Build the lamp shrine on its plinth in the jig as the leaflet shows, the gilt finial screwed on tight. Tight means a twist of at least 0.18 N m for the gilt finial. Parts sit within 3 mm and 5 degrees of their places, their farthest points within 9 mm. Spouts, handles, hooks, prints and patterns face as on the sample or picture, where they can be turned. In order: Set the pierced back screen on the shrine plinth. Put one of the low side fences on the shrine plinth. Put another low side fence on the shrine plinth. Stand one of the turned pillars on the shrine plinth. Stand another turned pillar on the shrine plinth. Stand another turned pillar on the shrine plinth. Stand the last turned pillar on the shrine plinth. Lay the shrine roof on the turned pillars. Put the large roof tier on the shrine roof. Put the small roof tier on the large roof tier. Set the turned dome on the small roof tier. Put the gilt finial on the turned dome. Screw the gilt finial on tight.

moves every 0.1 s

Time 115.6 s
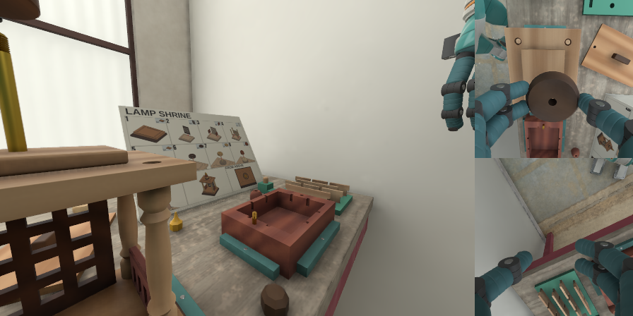C508 R590492318500600500407500464045t500468645i512530646m488530646e632448257 L462472282499600500430499571048t500533645i512467646m488468646e391435267

L518511495500496499500
L506512498
hold
L500501500
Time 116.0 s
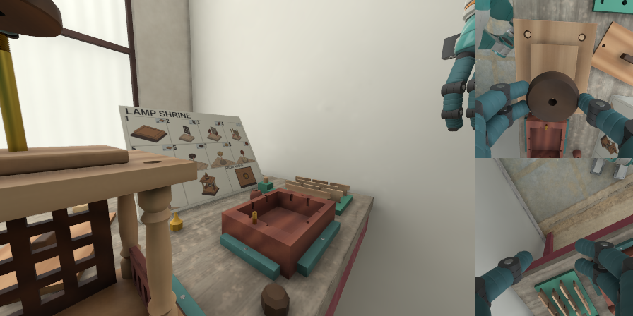C508 R590492318500600500407500464045t500468645i512530646m488530646e633448257 L465475281500600500428500570048t500533645i512467646m488468646e394435270

hold
hold
L500504500
L500507500
L500506500
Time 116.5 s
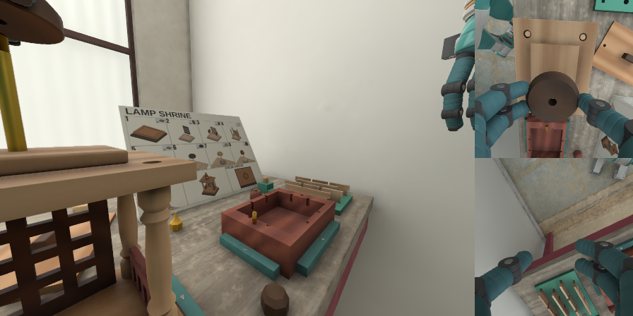C508 R590492318500600500407500464045t500468645i512530646m488530646e633448257 L465477281500600500428500570048t500533645i512467646m488468646e393436270

L500505501
L500505501
L500505500
L500504500
